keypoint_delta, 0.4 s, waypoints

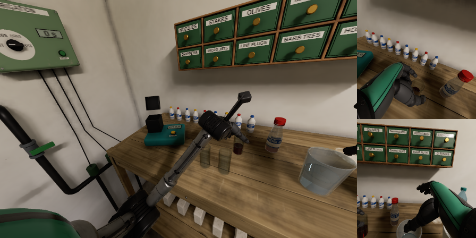R 369 170 219, -15 62 77, 64 -53 55, 96, tips 15 -12 123, 21 106 124, 4 107 126, -13 106 122, -29 105 102. L 205 284 384, 71 70 9, 16 -3 -99, 37, tips 15 -11 125, 15 -82 126, 6 -44 75, -10 -40 66, -22 -39 60. Head 30 16. Camera 369, -5 44 90, 99 11 0

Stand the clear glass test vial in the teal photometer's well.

R500500500t500500500i500500500m500500500r500500500l500499500 L500500500499501509501500491t500494500i500508500m500501500r500501500l501500500
